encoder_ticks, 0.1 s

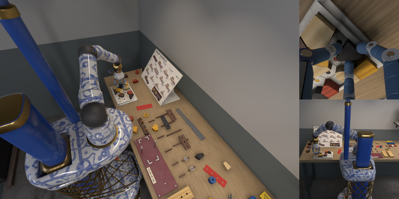R joints -84 64 -32 76 39 50 26, 297 508 32, 0 0 -100, 96 26 0, 30, tips 0 -22 146, 19 12 146, -21 12 146. Torso joints 591. Base. Camera 109 -413 842, 32 60 -74, 90 -43 4
1092,2781,1680,2916,2490,2620,2346,30,0,-22,146,19,12,146,-21,12,146,591,0,0,2048

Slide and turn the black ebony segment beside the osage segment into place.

1091,2778,1679,2917,2489,2623,2347,31,0,-23,146,20,12,146,-21,12,146,591,0,0,2048
